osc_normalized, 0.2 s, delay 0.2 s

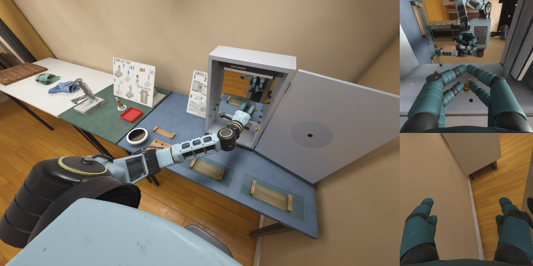R -76 -239 616, -89 -22 -40, -1 89 -46, 112, tips 19 -66 131, 19 66 131, -19 66 131, -19 -66 131. L 654 85 1085, 100 -8 0, 0 -3 100, 0, tips 19 7 130, 19 -6 130, -19 -12 131, -19 13 130. Base. Camera 120 38 1478, 56 33 -76, 50 -87 0

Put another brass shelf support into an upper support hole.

[0.000, 0.000, 0.000, 0.000, 0.000, 0.000, -1.00, 0.000, 0.000, 0.000, 0.000, 0.000, 0.000, 0.000, 0.000, 0.000, 0.000, 0.000, 0.000, -0.001, -0.011, 0.007, -0.011, -0.005, 0.004, 1.00, 0.000, 0.000, 0.000, 0.000, 0.000, 0.000, 0.000, 0.000, 0.000, 0.000, 0.000, 0.000, 0.000, 0.000, 0.000]
